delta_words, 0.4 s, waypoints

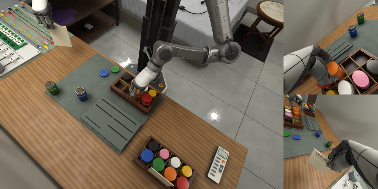R -424 547 726, 0 100 -1, 7 -1 -100, 0, tips 18 46 133, 25 60 134, 7 58 132, -11 43 71. L 46 654 419, -3 100 1, 66 1 75, 42, tips 14 -20 134, 26 -79 135, 7 -78 135, -12 -47 60. Base. Camera 770, 8 85 52, 100 -10 0

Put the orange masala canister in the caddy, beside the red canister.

R right 0t504520491i498490496m499491495r500500500 L down 18 tipaway 0 close 15t505458485i497522494m500519493r500500500
